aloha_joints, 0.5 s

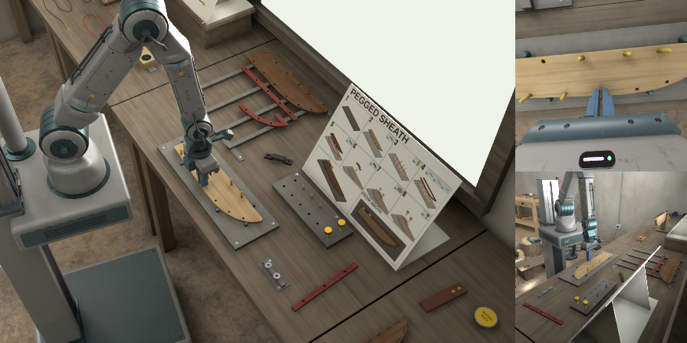R joints 10 33 2 139 -7 8 -14, 380 -49 838, 0 0 -100, 22 -98 0, 5. Torso joints 553. Base. Camera 128 -1191 2190, 23 62 -75, 94 -35 -1
[0.174, 0.573, 0.028, 2.428, -0.128, 0.143, -0.245, 0.05, 0.553, 0.000, 0.000, 0.000]

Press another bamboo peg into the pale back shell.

[0.176, 0.584, 0.026, 2.428, -0.130, 0.132, -0.246, 0.20, 0.553, 0.000, 0.000, 0.000]
